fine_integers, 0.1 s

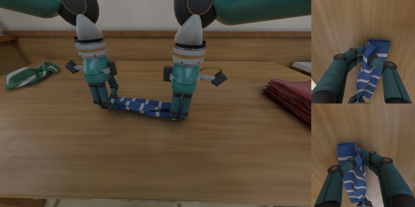R 410 -64 837, -1 0 -100, -99 17 1, 0, tips 0 -13 145, 12 3 146, -12 3 146. L 451 141 838, -1 0 -100, 99 -13 -1, 0, tips 0 11 146, 12 -5 147, -12 -4 146. Base. Head 0 40. Camera 193 0 1055, 77 0 -64, 0 -100 0
40996,-6359,83694,20253,-23985,-79,0,0,-1296,14514,1151,341,14620,-1151,340,14620,45065,14071,83766,-23618,-20688,103,0,0,1085,14567,1152,-465,14743,-1152,-431,14622,0,0,0,-7,6992

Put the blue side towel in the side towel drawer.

41242,-6423,85222,20236,-23967,-96,0,0,1390,13036,1151,-1720,13456,-1152,-1698,13463,45354,14072,85158,-23596,-20677,129,0,0,-1725,12857,1152,1925,13398,-1152,1586,13504,-4,12,-1,-7,6989
